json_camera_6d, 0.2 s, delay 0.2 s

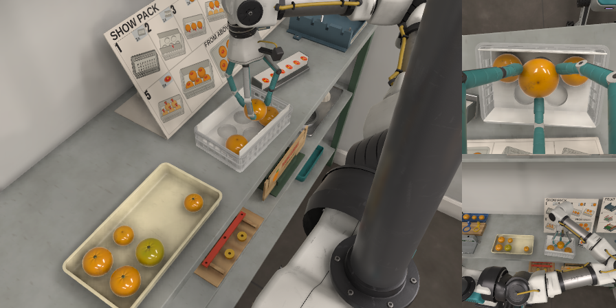R 58 -114 985, 16 69 71, -91 37 -16, 51, tips 0 -31 199, 27 16 199, -28 16 199. Base. Camera 1628, 1 -65 -76
{"arm": {"position": [0.058, -0.114, 0.985], "rotation": [0.376, 0.622, -0.687, -0.914, 0.373, -0.162], "gripper": 0.051, "thumb": [0.000, -0.031, 0.199], "index": [0.027, 0.016, 0.199], "middle": [-0.028, 0.016, 0.199]}, "base": [0.000, 0.000, 0.000]}

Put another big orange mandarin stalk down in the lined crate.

{"arm": {"position": [0.056, -0.084, 1.018], "rotation": [0.376, 0.621, -0.687, -0.914, 0.373, -0.162], "gripper": 0.036, "thumb": [0.000, -0.019, 0.196], "index": [0.011, 0.007, 0.194], "middle": [-0.011, 0.006, 0.194]}, "base": [0.000, 0.000, 0.000]}
